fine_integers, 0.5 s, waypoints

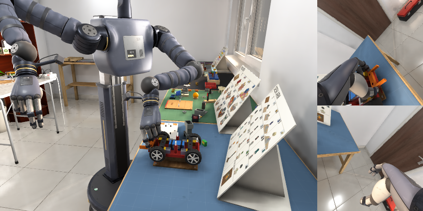R 279 -520 953, 0 0 -100, 94 -34 0, 76, tips 15 1 125, 24 92 125, 6 92 126, -10 40 66, -21 39 60. L 460 -204 815, 16 13 -98, -58 81 1, 33, tips 16 -14 124, 16 -78 125, 6 -45 63, -10 -43 56, -22 -42 51. Base. Camera 995 -687 1216, -68 66 -33, 70 72 0
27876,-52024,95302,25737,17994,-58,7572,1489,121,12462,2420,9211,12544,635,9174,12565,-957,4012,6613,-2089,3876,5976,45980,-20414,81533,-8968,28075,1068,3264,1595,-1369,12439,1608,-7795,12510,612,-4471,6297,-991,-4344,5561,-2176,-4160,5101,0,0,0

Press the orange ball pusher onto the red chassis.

27932,-52056,95265,25743,17999,-59,7568,1495,129,12464,2418,9228,12542,636,9158,12563,-966,3995,6563,-2065,3868,5981,45900,-20392,82073,-8976,28115,1124,1760,1932,-4879,11539,1939,-4390,11504,612,-4473,6289,-1006,-4288,5573,-2135,-4160,5104,-3,0,-1
